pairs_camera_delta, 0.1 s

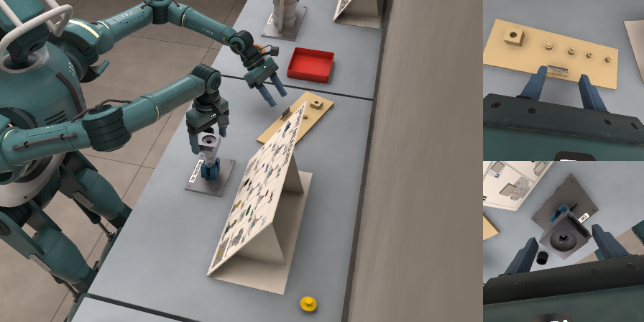R -89 -56 1420, 0 71 71, -72 49 -50, 90. L 116 -203 1654, 56 80 23, -58 57 -58, 54. Base. Camera 1092, 1 -71 -70

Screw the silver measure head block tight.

R: position x=+0 y=+0 z=+0 rotation rx=+0.0 ry=-18.1 rz=-18.0 | L: position x=+0 y=+0 z=+0 | base forward=+0 left=+0 turn_left=+0.0
